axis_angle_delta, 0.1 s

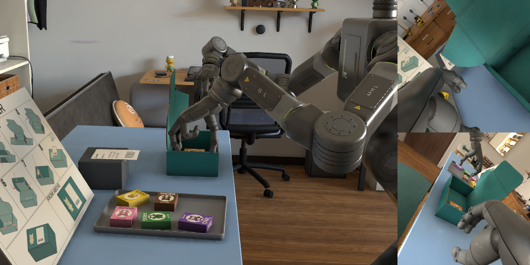R 463 -253 987, 4 24 -97, 16 96 25, 32, tips 15 24 124, 23 70 125, 6 70 125, -10 40 66, -21 39 59. L 493 172 970, 0 0 -100, -99 13 0, 71, tips 15 -3 124, 23 -90 125, 6 -89 125, -10 -40 66, -21 -39 60. Base. Camera 456 1342 1341, 2 -96 -27, -100 -3 3

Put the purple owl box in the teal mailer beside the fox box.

right position: 0.0 0.0 0.0; gripper: 3.2; thumb: -0.1 0.0 0.1; index: 0.0 0.0 0.0; middle: 0.0 0.0 0.0; ring: 0.0 0.0 0.1; little: 0.0 0.0 0.0
left position: -0.3 5.5 -0.2; rotation: 0.06 -0.05 -1.00 1.9; gripper: 7.2; thumb: 0.0 0.0 0.0; index: 0.0 0.0 0.0; middle: 0.0 0.0 0.0; ring: 0.0 0.0 0.0; little: 0.0 0.0 0.0
base: 0.0 0.0 0.0
